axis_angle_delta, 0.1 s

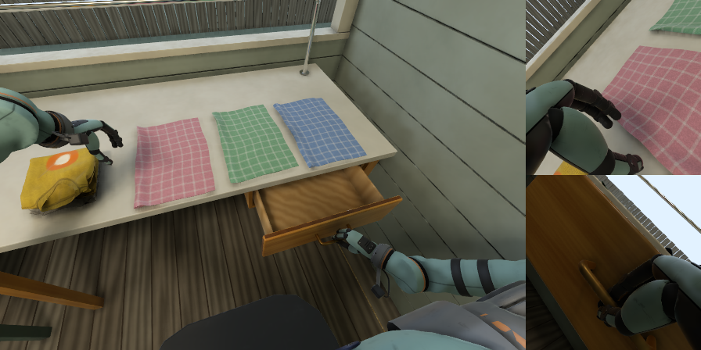R 289 -333 725, 45 21 -87, 79 36 50, 0, tips 14 37 103, 18 45 105, 4 35 102. L 573 201 971, -3 -13 -99, -97 24 0, 43, tips 13 -12 104, 18 -67 106, 3 -67 105. Base. Head -17 46. Camera 136 -26 1360, 57 -20 -80, -29 -96 4

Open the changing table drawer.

right position: -2.1 0.2 0.2; rotation: -0.27 0.01 0.96 0.3; thumb: -0.1 2.4 -1.3; index: -0.2 -2.1 -1.1; middle: 0.0 -0.6 -0.4
left position: -0.1 0.1 0.0; gripper: 4.4; thumb: 0.0 0.0 0.0; index: 0.0 0.0 0.0; middle: 0.0 0.1 0.0
base: 0.0 0.0 0.0
